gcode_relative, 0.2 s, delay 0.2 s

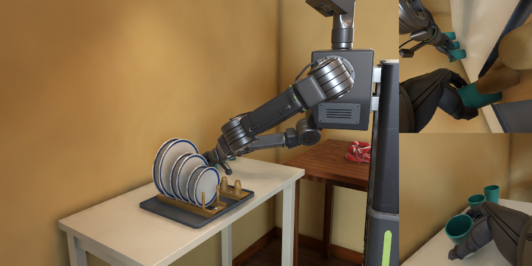R 619 -348 865, 81 9 -58, 11 -99 0, 76, tips 12 -5 104, 17 84 105, 3 83 105, -11 84 102, -23 83 88. L 597 -125 876, 80 11 -58, -12 99 3, 44, tips 12 -10 105, 18 -66 106, 3 -65 105, -11 -61 102, -23 -62 92. Base. Camera 12 1254 1386, 38 -90 -23, -92 -38 -3

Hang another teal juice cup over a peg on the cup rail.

T1 G91 G1 X0.0 Y0.0 Z0.0 A0.0 B0.0 C0.0 S51.8
T1 M100 (thumb) 0.1 7.2 0.1
T1 M100 (index) 0.0 -7.2 0.1
T1 M100 (middle) 0.0 -7.8 0.0
T1 M100 (ring) 0.0 -8.1 0.0
T1 M100 (little) 0.1 -7.3 1.6
T2 G91 G1 X0.0 Y0.0 Z0.0 A0.0 B0.0 C0.0 S44.8
T2 M100 (thumb) -0.8 9.2 -0.1
T2 M100 (index) -0.1 -5.0 -0.1
T2 M100 (middle) 0.0 -2.9 0.0
T2 M100 (ring) -0.3 -2.2 0.2
T2 M100 (little) -0.1 -1.1 0.0
